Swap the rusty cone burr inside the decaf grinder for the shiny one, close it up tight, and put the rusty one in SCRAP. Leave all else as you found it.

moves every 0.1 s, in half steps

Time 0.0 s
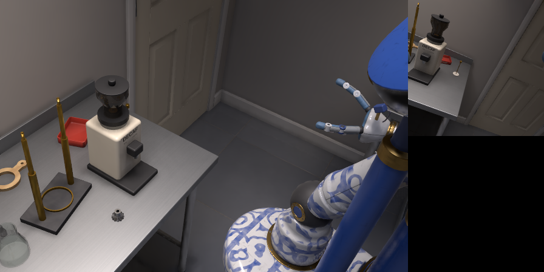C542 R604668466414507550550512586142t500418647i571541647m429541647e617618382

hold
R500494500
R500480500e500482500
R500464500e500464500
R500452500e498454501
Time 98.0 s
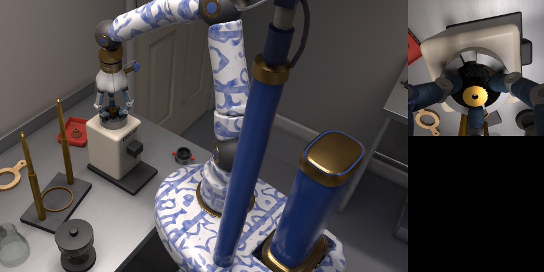C542 R458705497500600500538500408033t500475646i521512646m479512647e524603470

R500500500499386498500
R500500500499388498500
R500502500497394499500e526522550
R501504497497402499500e541548587
R500502500498432501500e540552585
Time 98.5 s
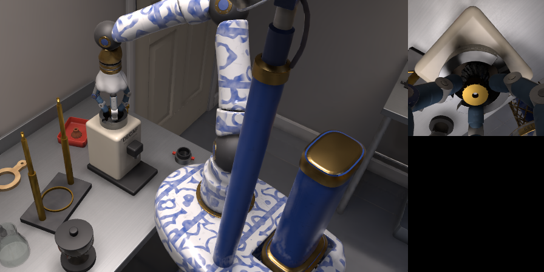C542 R458705497501600500597499477033t500475646i521512646m479512647e530609482

R499498503500472500500
R499498498500494500500
hold
Rm501500500
Rt500504500i496498500m504498500
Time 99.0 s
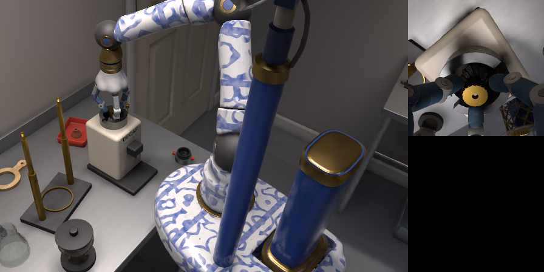C542 R458705497501600500599499483033t500475646i521512646m479512647e532613487

hold
Rt500504500m504497500
Rt500504500i496498500m504497500
Rt500504500i496498500m504497500
Rt500499500i499499500m505498500
Rt500502499i497499499m503499499
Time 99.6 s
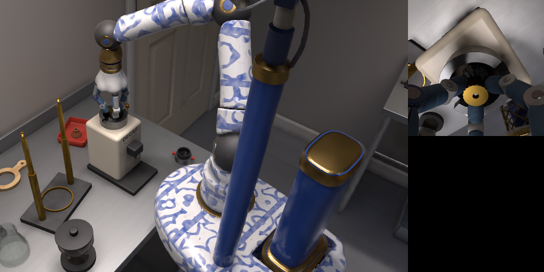C542 R458705497501600500599499483023t500479647i517510647m485509647e532612487

Rt500508496i490494494m510494494
Rt500515493i482490490m517490489
R500500500500502500500t500517492i480488488m519489487
R500500500500534500500e503506507
R500498500500578500500m518489489
R500498500503606501500e490482474
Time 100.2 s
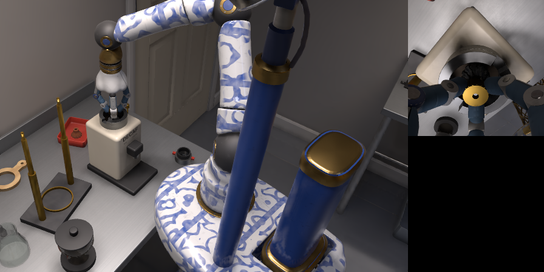C542 R458705497501600500594499466019t500481646i516509646m487508646e532612487

R500498500503612501500e480472458
R500498500500616500500
R500498500500614500500
R502496499503614501500
R502496499503616501500
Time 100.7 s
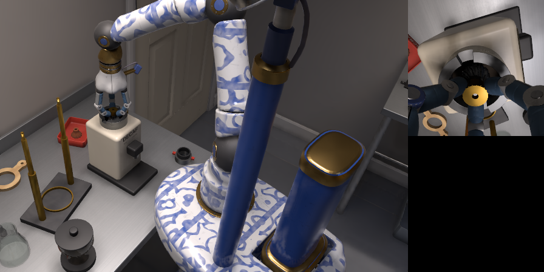C542 R458705496500600500509500400019t500481646i515509646m486508646e527606477

R502496499500614500500
R502496499500616500500
R500496500500614500500
R502496499500614500500
R502496499502614499500
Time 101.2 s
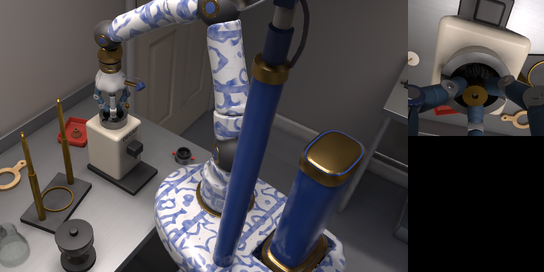C542 R457706497500600499419500441019t500481646i515509646m486508646e523603469

R502496499502616499500
R501496497501616502500
R501496497501614502500
R501496497500614500500i483488490m519489488
R499496498500616500500
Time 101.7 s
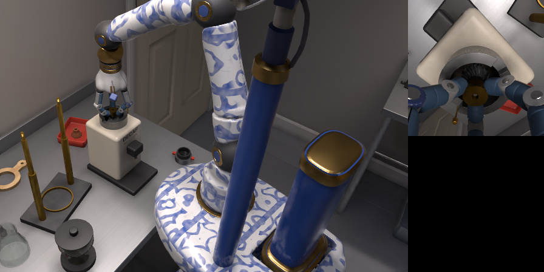C542 R458706497501600500409501541019t500481646i515509646m485508646e519602464

R499496498501616502500
R499496498503614501500
R499496498500614500500
R499496498500616500500
R499496498501614502500e496498491
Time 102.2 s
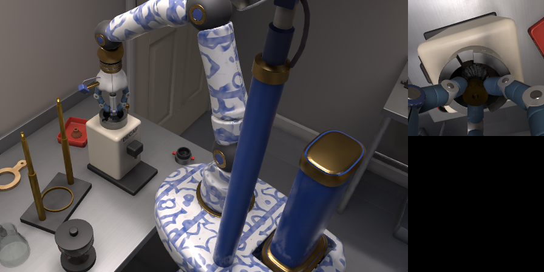C542 R458706497501600500480500598019t500481646i515509646m485508646e517601460

R499494498501614502500
R499494498501614502500
R499496498501614502500
R499496498501616502500
R497494499500614500500
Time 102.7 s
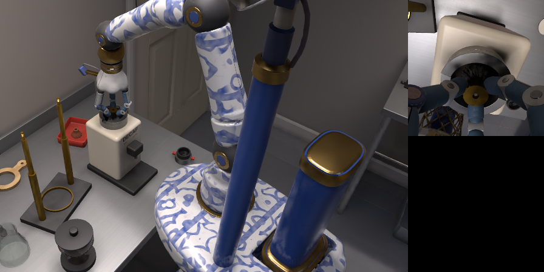C542 R458706497500600500581500558019t500482646i516509646m486508646e515601457

R498494501500614500500
R500494500502614499500
R500494500503594501500
R500494500501570502500
R500494500501552502500t500515493i482488489m519488488
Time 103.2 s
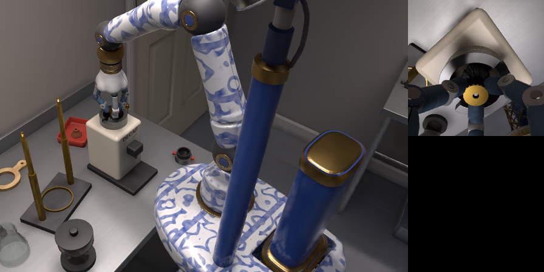C542 R458706496500600500596500474019t500482646i516509646m486508646e513601454

R500496500500548500500
R500496500500544500500e488500484
R500494500500530500500
hold
hold
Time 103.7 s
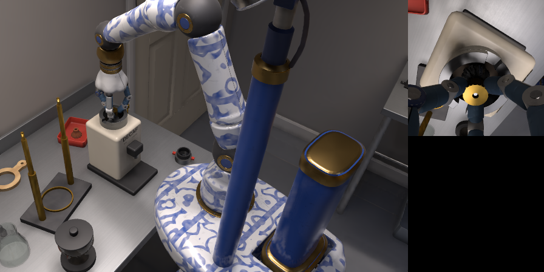C542 R458706496500600500584499445019t500481646i516509646m486508646e511601452

Rt500512494i485490491m515490491
R498492501500498500500t500505498i494496497m506496497
R498492501500486500500t500499500i501500500m499500500
R498494501500470500500t500499500i501500500m499501500
R500496500500436500500t500498500i501500500m499501500
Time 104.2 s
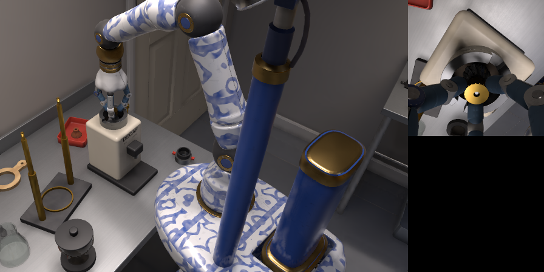C542 R458705497500600500591499459023t500480646i518510647m484509647e511601452

R500500500500406500500t500497500i501500499m499501499
R501500502499390498500t500496500i503501499m497502499
R501500502499386498500t500498500i503501499m497502499
R502500499500388500500t500499500
R502500499500388500500m497502500
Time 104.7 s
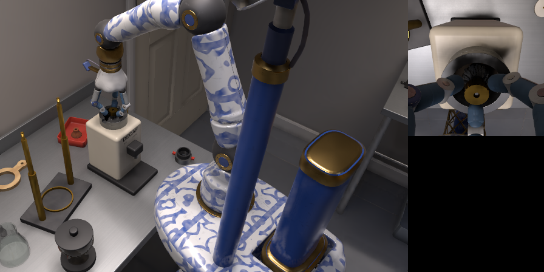C542 R458705497500600500584500554030t500477646i521511646m480511646e513601455

R500500500499388498500t500499500
R500500500499386498500
R500500500499388498500i500501500
R502500499500388500500
R500500500497386499500
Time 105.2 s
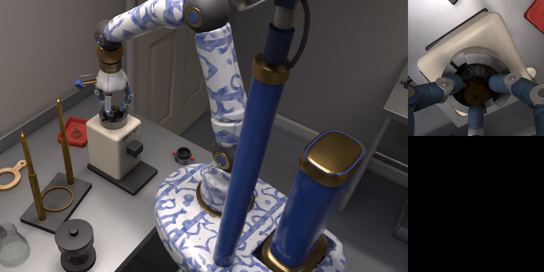C542 R458705496500600500497500600033t500476646i521512646m478512646e515601457

R500500500497386499500
R501500502500388500500
R500500500500386500500
R500500500499388498500
R500500500499388498500
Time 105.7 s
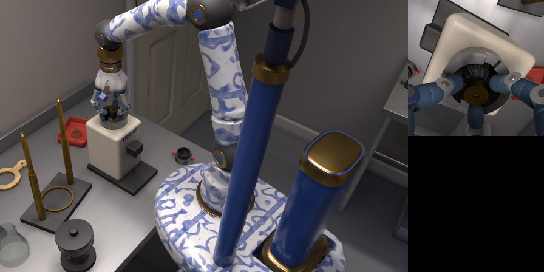C542 R458705497501600500413500550033t500476646i521512646m478512646e517601460

R500500500499386498500
R500500500499386498500
R500500500499388498500
R500500500500386500500
R502500499498386501500
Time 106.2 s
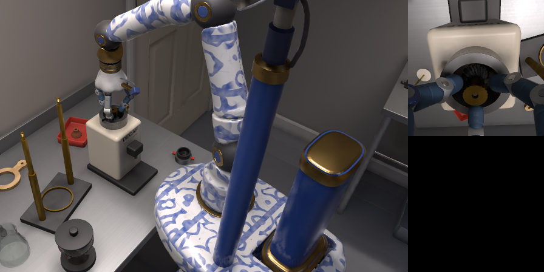C542 R458705497501600500408501460033t500476646i521512646m478512646e519602463

R502500499499388498500
R500500500499388498500
R500500500499388498500
R500500500500388500500
R500500500500386500500
